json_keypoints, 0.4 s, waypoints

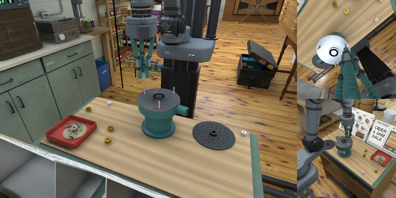R 510 -8 1062, 0 0 -100, 0 -100 0, 16. Base. Camera 1078 255 1334, -78 -34 -52, -38 92 -2
{"arm": {"points": [509.8, -8.3, 1181.7, 510.2, 9.5, 1061.7, 510.1, -26.5, 1061.8]}, "base": [0.0, 0.0, 0.000]}

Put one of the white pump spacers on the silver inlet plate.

{"arm": {"points": [509.6, -8.8, 1165.6, 510.1, 6.8, 1045.7, 510.1, -23.7, 1045.6]}, "base": [0.1, -0.1, 0.000]}
